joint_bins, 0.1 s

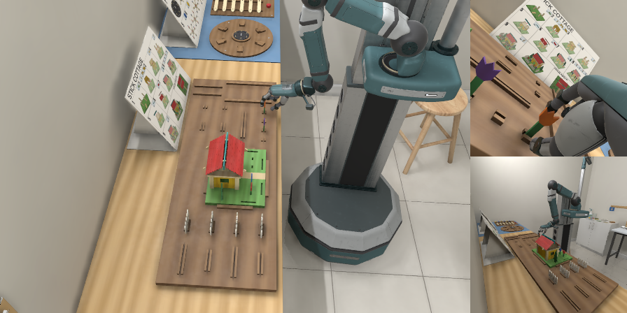R joints 94 63 136 -80 0, 45 -430 58, -3 -41 -91, -6 -91 41, 12, tips 15 30 125, 21 74 126, 5 41 64. Torso joints 723. Base. Camera 1335 -405 1258, -64 -8 -76, -13 99 1

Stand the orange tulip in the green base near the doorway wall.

128 128 128 128 128 0 129 130 127 128 127 127 128 128 128 128 128 128 128
